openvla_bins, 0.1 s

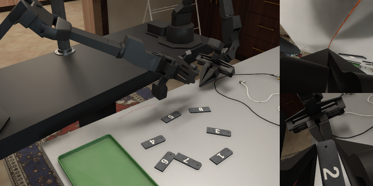R 181 -76 907, 71 6 70, 58 50 -64, 24. L 224 -34 990, -62 76 -21, 69 40 -60, 0. Camera 535, 0 -84 -54

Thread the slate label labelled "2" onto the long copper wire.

129 129 129 127 128 128 54 128 128 128 128 128 128 0
